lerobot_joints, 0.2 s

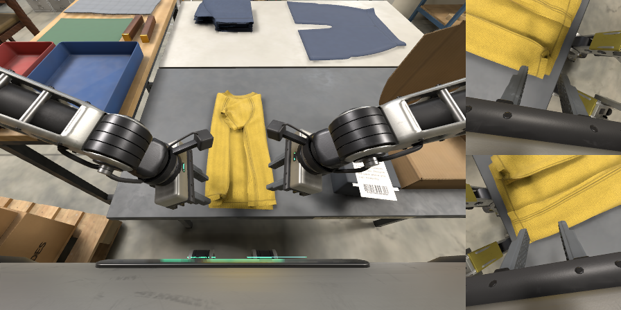R joints 102 48 -127 141 -121 47 21, 292 -94 82, 15 36 -92, 98 -17 9, 44. L joints 101 41 -127 141 -119 44 28, 261 66 80, 6 -39 -92, -99 -16 1, 45. Torso joints 410. Base. Head 0 58. Camera 109 0 468, 53 0 -85, 0 -100 0
{"right_j1.pos": 101.6, "right_j2.pos": 47.7, "right_j3.pos": -126.6, "right_j4.pos": 140.6, "right_j5.pos": -121.4, "right_j6.pos": 46.7, "right_j7.pos": 20.8, "right_grip.pos": 40, "left_j1.pos": 101.3, "left_j2.pos": 40.6, "left_j3.pos": -126.6, "left_j4.pos": 141.3, "left_j5.pos": -119.3, "left_j6.pos": 44.1, "left_j7.pos": 27.7, "left_grip.pos": 41, "t1.pos": 410.0, "forward.pos": 0.0, "left.pos": 0.0, "turn_left.pos": 0.0, "pan.pos": -0.1, "tilt.pos": 58.1}

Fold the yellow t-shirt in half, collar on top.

{"right_j1.pos": 98.1, "right_j2.pos": 48.6, "right_j3.pos": -126.2, "right_j4.pos": 143.2, "right_j5.pos": -123.0, "right_j6.pos": 47.4, "right_j7.pos": 14.2, "right_grip.pos": 40, "left_j1.pos": 99.9, "left_j2.pos": 36.9, "left_j3.pos": -126.5, "left_j4.pos": 141.7, "left_j5.pos": -124.8, "left_j6.pos": 45.7, "left_j7.pos": 26.8, "left_grip.pos": 41, "t1.pos": 408.5, "forward.pos": 0.0, "left.pos": 0.0, "turn_left.pos": 0.0, "pan.pos": -0.1, "tilt.pos": 58.0}
